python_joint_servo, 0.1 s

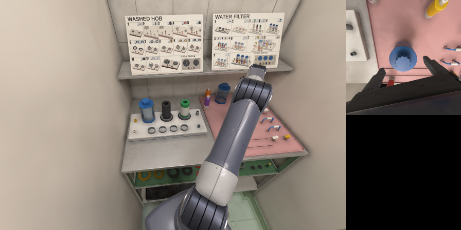R joints 56 58 39 0 83 -53, 411 -517 188, 0 0 -100, -4 -100 0, 106. Torso joints 509. Base. Camera 15 117 738, 64 -30 -70, -43 -90 0
arm.servo_j([0.974, 1.016, 0.675, -0.002, 1.451, -0.929])
arm.gripper.move(0.106)
torso.move(0.509)
base.move(0.000, 0.000, 0.000)

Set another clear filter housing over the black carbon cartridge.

arm.servo_j([0.973, 1.022, 0.692, -0.002, 1.427, -0.928])
